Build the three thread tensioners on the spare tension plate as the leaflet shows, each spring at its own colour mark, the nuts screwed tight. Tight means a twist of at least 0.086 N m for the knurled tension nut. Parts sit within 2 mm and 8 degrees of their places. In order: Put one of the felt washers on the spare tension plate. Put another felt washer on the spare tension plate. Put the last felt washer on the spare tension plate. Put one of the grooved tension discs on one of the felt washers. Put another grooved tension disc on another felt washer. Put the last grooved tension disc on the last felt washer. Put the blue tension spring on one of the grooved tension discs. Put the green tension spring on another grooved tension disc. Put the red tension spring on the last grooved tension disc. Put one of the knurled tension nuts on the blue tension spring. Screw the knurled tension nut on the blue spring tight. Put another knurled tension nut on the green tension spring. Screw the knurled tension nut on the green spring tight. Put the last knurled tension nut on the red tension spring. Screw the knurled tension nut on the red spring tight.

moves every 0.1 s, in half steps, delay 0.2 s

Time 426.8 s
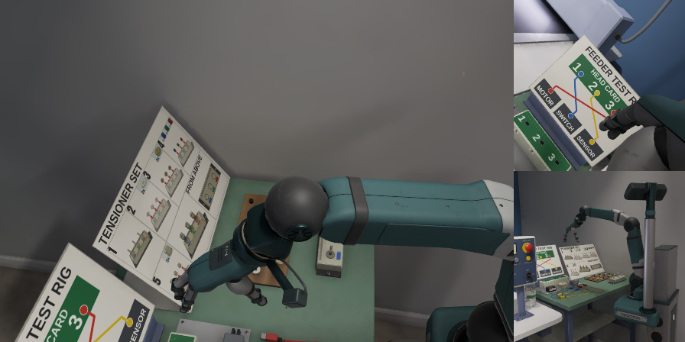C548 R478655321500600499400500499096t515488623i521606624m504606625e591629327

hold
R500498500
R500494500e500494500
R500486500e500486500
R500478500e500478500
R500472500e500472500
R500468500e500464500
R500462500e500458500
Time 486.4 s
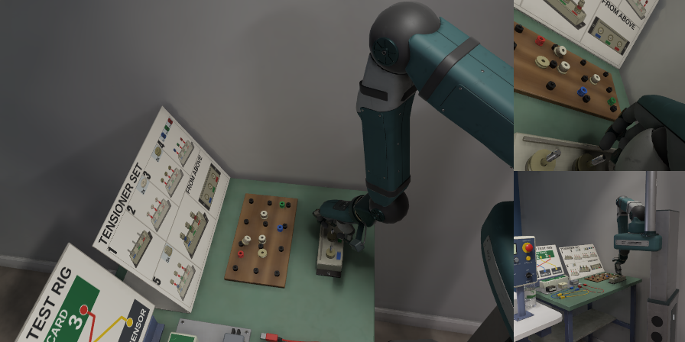C548 R533727397502600502429500570017t517524606i517569608m506543574e548587386

R427490478508468495500
R416502476509466494500
R413512474509466494500
R411520473509466496500
R412526471509468496500
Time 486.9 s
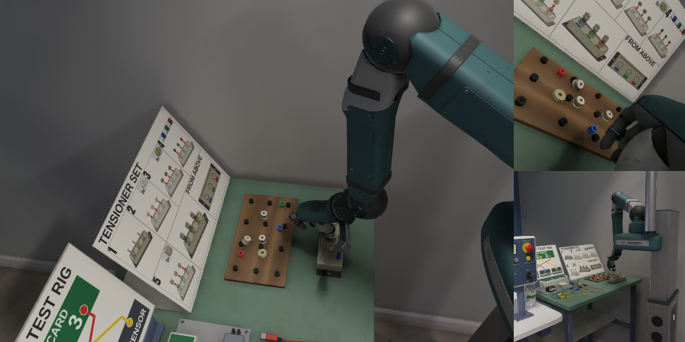C548 R518722394505600508415500552018t517524606i517570608m506543574e543581377

R420530474509470496500
R431530478508476498500
R452526482506484499500
R470522488503490499500
R487512494
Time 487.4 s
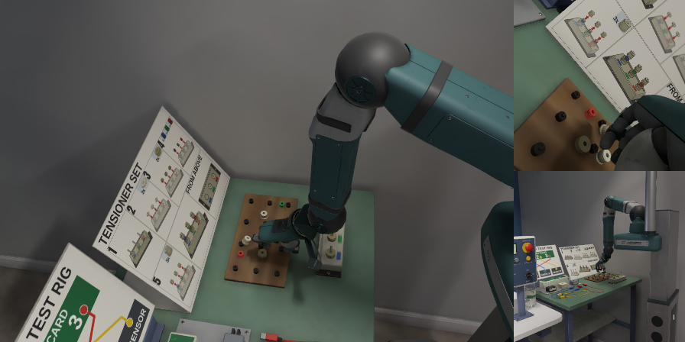C548 R498728388505598518404500527018t517524606i517570608m506543574e533589368

hold
hold
hold
R498500499
R494502506
R487506518500502500500
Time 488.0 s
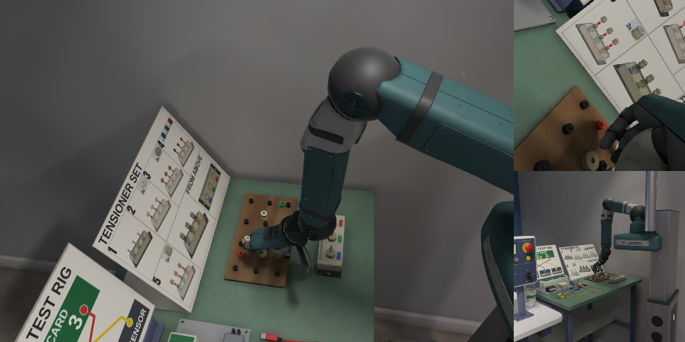C548 R494731386505598520403500523018t517524606i517570608m506543574e531592367

R481514526
R481522526500504500500
R487528520
R493530512
R500528504
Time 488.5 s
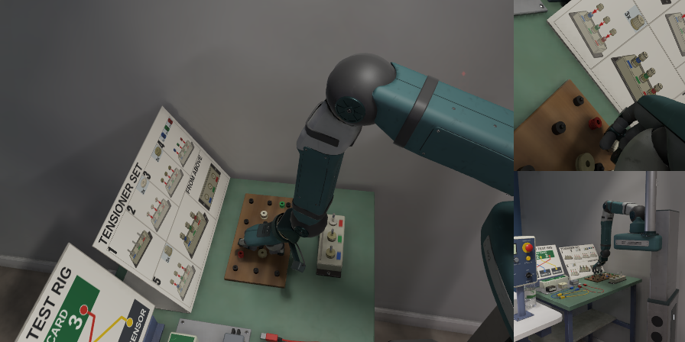C548 R490735391505598519403500525018t517524606i517570608m506543574e531595368

R499520502
R500510500
R500504500
hold
Rt501505500i501495500
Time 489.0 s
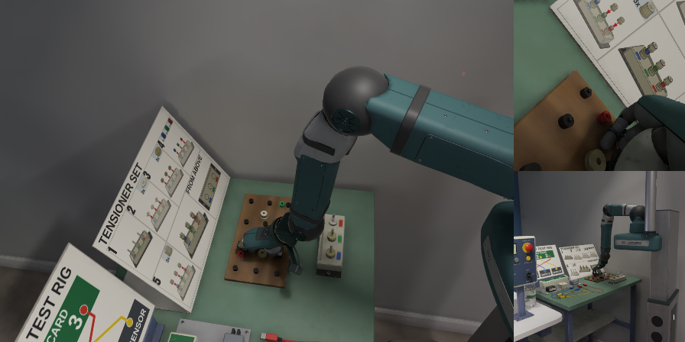C548 R489740392505598520403500525018t517524606i517570608m506543574e530601370

hold
Ri500495500
Rt500502500i500495500
Ri500495500
Rt500502500i501495500
Rt500500499i500500499
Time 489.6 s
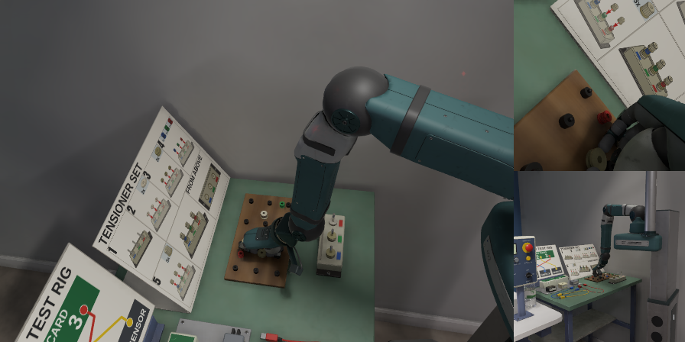C548 R489740392505598520403500525010t518528606i518564607m506543574e530601370

Rt500502499i500499499m500500497
hold
Rt500503499i500496499m500500497
Rm500500497
Ri501496499m500500497
